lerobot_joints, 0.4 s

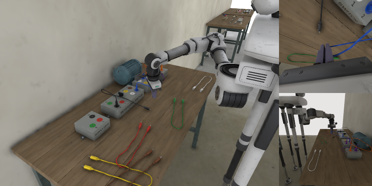R joints 68 108 -88 128 -81 88 13, 617 -58 94, 2 -18 -98, 72 -68 14, 3. Torso joints 593. Base. Camera 229 742 646, 44 -73 -52, -86 -52 0
{"j1.pos": 68.4, "j2.pos": 108.4, "j3.pos": -88.3, "j4.pos": 128.3, "j5.pos": -80.7, "j6.pos": 88.4, "j7.pos": 13.0, "grip.pos": 3, "t1.pos": 592.7, "forward.pos": 0.0, "left.pos": 0.0, "turn_left.pos": 0.0}

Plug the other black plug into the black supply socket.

{"j1.pos": 69.0, "j2.pos": 106.9, "j3.pos": -89.7, "j4.pos": 123.3, "j5.pos": -80.1, "j6.pos": 88.5, "j7.pos": 6.9, "grip.pos": 0, "t1.pos": 592.7, "forward.pos": -0.1, "left.pos": 0.2, "turn_left.pos": 0.0}
